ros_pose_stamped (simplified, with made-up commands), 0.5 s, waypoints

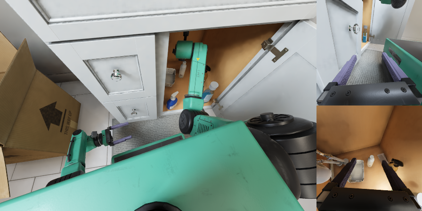R 613 -340 403, 61 -40 -68, -54 -84 1, 80. L 329 91 221, 4 -100 -7, -98 -6 20, 80. Camera 111 -19 884, 42 -14 -89, -31 -95 0
right_pose: {position: {x: 0.6134, y: -0.3397, z: 0.4031}, orientation: {x: 0.880, y: -0.258, z: 0.381, w: 0.118}}
right_gripper: {position: 0.0800}
left_pose: {position: {x: 0.3289, y: 0.0908, z: 0.2210}, orientation: {x: 0.575, y: -0.451, z: 0.444, w: 0.518}}
left_gripper: {position: 0.0800}

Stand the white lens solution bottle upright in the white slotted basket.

right_pose: {position: {x: 0.6139, y: -0.3398, z: 0.4030}, orientation: {x: 0.880, y: -0.258, z: 0.381, w: 0.118}}
left_pose: {position: {x: 0.3288, y: 0.0905, z: 0.1403}, orientation: {x: 0.575, y: -0.452, z: 0.444, w: 0.518}}
